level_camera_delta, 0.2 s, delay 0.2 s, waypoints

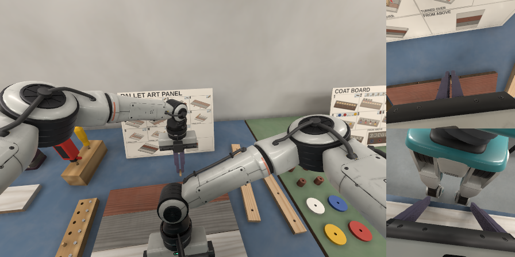R -26 558 34, 6 89 -44, -99 0 -12, 128. L -52 523 371, 2 99 -14, 99 0 13, 6. Base. Head 0 40. Camera 576, 0 64 77, 100 0 0

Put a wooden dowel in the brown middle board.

R500499500501501500500 L524520504500501500494 B499500500 E500500
